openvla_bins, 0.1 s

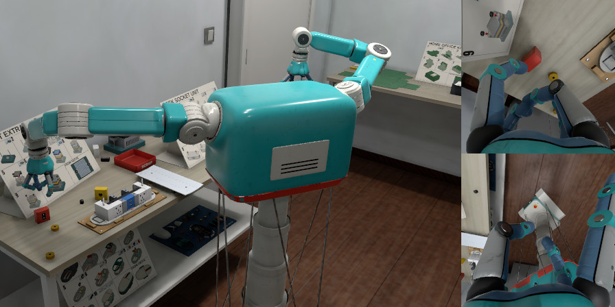R 257 -240 1890, -4 91 42, 41 39 -82, 19, tips 0 -16 123, 93 0 111, 0 16 123, -96 0 108. L -617 122 1593, -3 91 41, 67 -29 69, 0, tips 0 -18 98, 28 0 123, 0 -19 87, -28 0 123. Base. Camera 912, 4 -91 -41

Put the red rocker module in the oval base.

128 128 128 128 128 128 38 128 128 128 128 128 128 128 128 128 128 128 128 127 135 131 128 128 128 0 128 128 128 128 128 128 128 128 128 128 128 128 128 128 128
